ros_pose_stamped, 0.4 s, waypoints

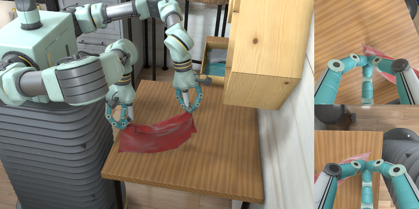R 350 -134 173, -1 -22 -97, -88 46 -10, 0, tips 0 -9 145, 5 4 144, -7 5 143. L 563 -2 173, 24 -14 -96, 1 -99 15, 0, tips 0 9 145, 6 -3 144, -8 -3 145. Base. Camera 621 -846 846, -16 77 -62, 98 21 0
right_pose: {position: {x: 0.3498, y: -0.1336, z: 0.1725}, orientation: {x: 0.509, y: -0.853, z: 0.094, w: 0.062}}
right_gripper: {position: 0.0000}
right_thumb: {thumb_x: 0.0000, thumb_y: -0.0092, thumb_z: 0.1450}
right_index: {index_x: 0.0046, index_y: 0.0037, index_z: 0.1436}
right_middle: {middle_x: -0.0065, middle_y: 0.0049, middle_z: 0.1432}
left_pose: {position: {x: 0.5628, y: -0.0022, z: 0.1733}, orientation: {x: 0.990, y: 0.013, z: 0.118, w: 0.074}}
left_gripper: {position: 0.0000}
left_thumb: {thumb_x: 0.0000, thumb_y: 0.0087, thumb_z: 0.1448}
left_index: {index_x: 0.0061, index_y: -0.0027, index_z: 0.1438}
left_middle: {middle_x: -0.0080, middle_y: -0.0030, middle_z: 0.1448}
base: {forward: 0.0000, left: 0.0000, turn_left: 0.000}

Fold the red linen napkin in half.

right_pose: {position: {x: 0.3380, y: -0.0862, z: 0.1764}, orientation: {x: 0.482, y: -0.873, z: 0.050, w: 0.061}}
right_thumb: {thumb_x: 0.0000, thumb_y: 0.0007, thumb_z: 0.1399}
right_index: {index_x: -0.0064, index_y: -0.0033, index_z: 0.1366}
right_middle: {middle_x: 0.0035, middle_y: -0.0021, middle_z: 0.1372}
left_pose: {position: {x: 0.5588, y: 0.0319, z: 0.1775}, orientation: {x: 0.992, y: -0.016, z: 0.106, w: 0.065}}
left_thumb: {thumb_x: 0.0000, thumb_y: 0.0007, thumb_z: 0.1407}
left_index: {index_x: -0.0051, index_y: 0.0027, index_z: 0.1371}
left_middle: {middle_x: 0.0058, middle_y: 0.0036, middle_z: 0.1360}
base: {forward: 0.0000, left: -0.0001, turn_left: 0.000}
